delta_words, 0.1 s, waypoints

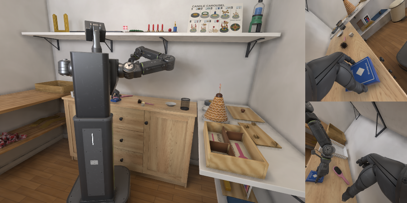R -204 88 1456, -17 97 19, -62 -25 74, 81, tips 13 -10 103, 18 89 104, 3 90 105, -11 90 102, -24 88 86. L -352 411 1480, 0 100 1, -99 0 14, 43, tips 13 -2 105, 13 -78 106, 5 -37 53, -8 -36 47, -18 -35 43. Base. Camera 422, 1 27 96, 100 -4 0

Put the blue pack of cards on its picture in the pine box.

R right 0 tipaway 0t500500500 L left 14 up 48 near 1 tipnear 1 close 15t500486500i500512502m500500500r500501500l500500500 B500500500
